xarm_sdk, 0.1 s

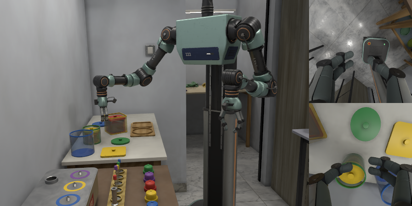R 445 -459 935, -1 0 -100, 50 87 0, 31, tips 0 -24 130, 12 24 131, -12 23 131. L 261 256 972, 0 0 -100, 0 -100 0, 31, tips 0 24 146, 12 -23 147, -12 -23 147. Base. Camera 1359 797 1323, -72 -67 -19, -67 74 -3
right.set_servo_cartesian([444.9, -458.7, 934.8, -179.9, -0.4, 150.2])
right.set_gripper_position(207)
right.move_thumb(0.0, -24.4, 129.6)
right.move_index(11.5, 23.6, 130.6)
right.move_middle(-11.5, 23.2, 130.7)
left.set_servo_cartesian([261.5, 255.7, 972.3, -179.9, 0.1, 0.0])
left.set_gripper_position(206)
left.move_thumb(0.0, 24.5, 145.7)
left.move_index(11.5, -23.2, 146.6)
left.move_middle(-11.5, -23.2, 146.6)
base.move(0.0, 0.0, 0.0)

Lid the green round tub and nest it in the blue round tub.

right.set_servo_cartesian([445.0, -458.5, 934.9, -179.9, -0.3, 150.2])
right.set_gripper_position(205)
right.move_thumb(0.0, -25.0, 128.7)
right.move_index(11.5, 23.5, 130.7)
right.move_middle(-11.5, 23.1, 130.8)
left.set_servo_cartesian([261.6, 255.9, 972.2, -180.0, 0.1, 0.0])
left.set_gripper_position(207)
left.move_thumb(0.0, 25.2, 146.2)
left.move_index(11.5, -23.2, 147.0)
left.move_middle(-11.5, -23.2, 147.0)
base.move(-1.9, -5.4, 1.8)
